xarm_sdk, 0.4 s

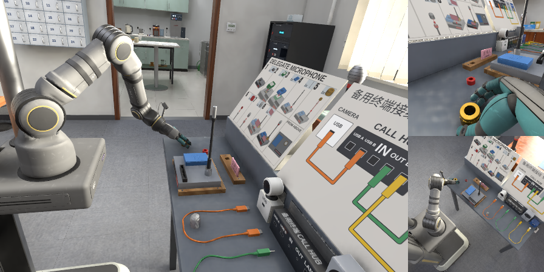R 472 243 817, 66 27 -70, 38 -93 0, 43, tips 12 11 105, 20 67 106, 5 67 105. Base. Camera 331 -649 1266, 22 88 -42, 98 -20 8
arm.set_servo_cartesian([472.1, 242.9, 816.5, 179.9, -45.3, 22.4])
arm.set_gripper_position(456)
arm.move_thumb(12.4, 11.5, 104.9)
arm.move_index(20.0, 67.1, 105.6)
arm.move_middle(5.1, 67.4, 104.8)
base.move(0.0, 0.0, 0.0)

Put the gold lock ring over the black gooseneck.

arm.set_servo_cartesian([472.2, 242.9, 816.3, 179.9, -45.4, 22.4])
arm.set_gripper_position(334)
arm.move_thumb(12.4, 17.7, 104.9)
arm.move_index(20.0, 60.1, 105.6)
arm.move_middle(5.1, 61.2, 105.8)
